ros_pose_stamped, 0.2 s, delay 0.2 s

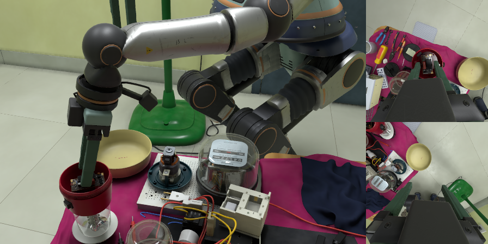R 473 24 318, 0 0 -100, 0 -100 0, 80. L 664 274 172, 27 -5 -96, -22 -98 -1, 36. Camera 751 767 586, -42 -72 -55, -86 50 0
right_pose: {position: {x: 0.4735, y: 0.0240, z: 0.3178}, orientation: {x: -1.000, y: 0.000, z: 0.000, w: 0.000}}
right_gripper: {position: 0.0800}
left_pose: {position: {x: 0.6637, y: 0.2736, z: 0.1718}, orientation: {x: 0.984, y: -0.108, z: 0.139, w: 0.012}}
left_gripper: {position: 0.0361}

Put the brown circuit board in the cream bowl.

right_pose: {position: {x: 0.4734, y: 0.0241, z: 0.3179}, orientation: {x: -1.000, y: 0.001, z: 0.000, w: 0.000}}
left_pose: {position: {x: 0.6639, y: 0.2732, z: 0.1619}, orientation: {x: 0.984, y: -0.108, z: 0.140, w: 0.011}}
